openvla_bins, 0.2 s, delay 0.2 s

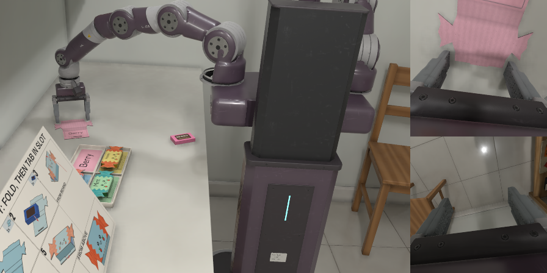R 431 -121 1665, -6 88 47, -100 -9 3, 94. L -470 -68 1585, -6 89 46, -94 11 -34, 92. Base. Camera 712, 7 -89 -46

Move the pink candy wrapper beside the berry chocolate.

128 128 128 128 128 128 255 128 128 127 128 128 128 186 128 128 128
